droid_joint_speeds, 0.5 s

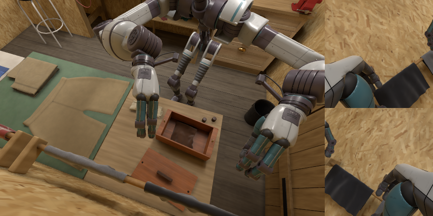R joints 115 13 -61 92 34 -55 45, 858 236 1284, 54 39 -75, 61 43 66, 44, tips 21 26 153, 30 90 154, 5 90 154. L joints 110 82 -56 109 57 -44 37, 785 492 1288, 66 -3 -75, -75 1 -66, 44, tips 21 -26 153, 30 -91 154, 6 -90 155. Torso joints 396. Camera 974 356 1690, -40 -27 -88, -59 81 2

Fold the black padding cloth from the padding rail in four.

[-0.01, -0.31, 0.02, -0.33, -0.46, 0.04, 0.32, 0.63, 0.000, 0.000, 0.000, 0.000, 0.000, 0.000, 0.000, 0.000, 0.000, -0.05, -0.17, 0.03, -0.14, -0.53, -0.02, 0.45, 0.63, 0.000, 0.000, 0.000, 0.000, 0.000, 0.000, 0.000, 0.000, 0.000, 0.001]
